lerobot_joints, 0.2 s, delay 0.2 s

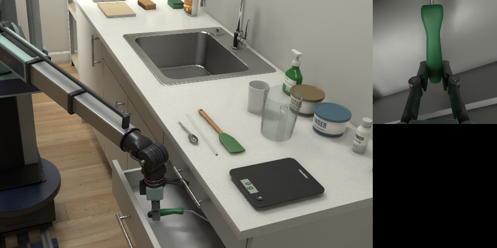R joints -23 84 218 236 5 -83 -46, 885 379 47, 0 9 -100, 93 -36 -4, 21. Torso joints 498. Camera 1991 -80 1108, -77 38 -51, 40 91 7
{"j1.pos": -23.3, "j2.pos": 84.2, "j3.pos": 218.4, "j4.pos": 236.5, "j5.pos": 4.6, "j6.pos": -82.5, "j7.pos": -45.8, "grip.pos": 22, "t1.pos": 498.3}

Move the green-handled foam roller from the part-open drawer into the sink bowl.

{"j1.pos": -23.5, "j2.pos": 84.7, "j3.pos": 220.1, "j4.pos": 238.0, "j5.pos": 4.8, "j6.pos": -83.3, "j7.pos": -26.4, "grip.pos": 0, "t1.pos": 498.3}
